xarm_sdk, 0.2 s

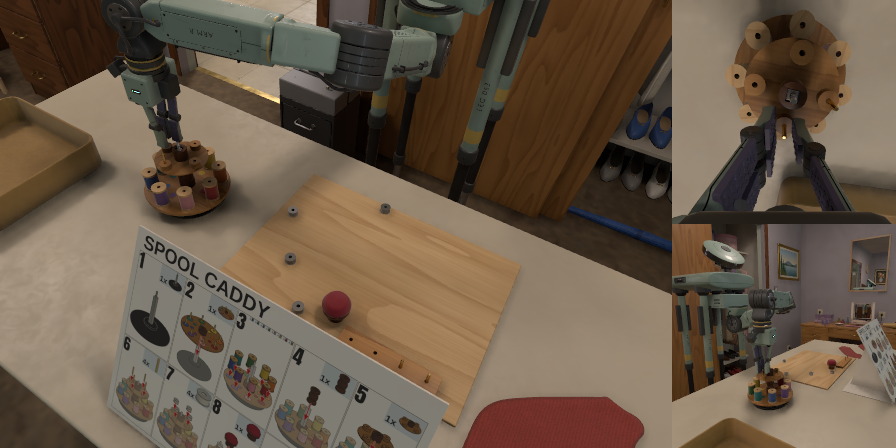R 692 -324 141, 0 -1 -100, 99 17 0, 16. Base. Camera 1168 325 709, -60 -32 -73, -52 85 5
arm.set_servo_cartesian([692.3, -324.2, 141.3, -179.8, 0.5, 99.7])
arm.set_gripper_position(113)
base.move(0.0, 0.0, 0.0)

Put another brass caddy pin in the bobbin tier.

arm.set_servo_cartesian([692.8, -317.2, 161.3, -179.8, 0.5, 99.7])
arm.set_gripper_position(142)
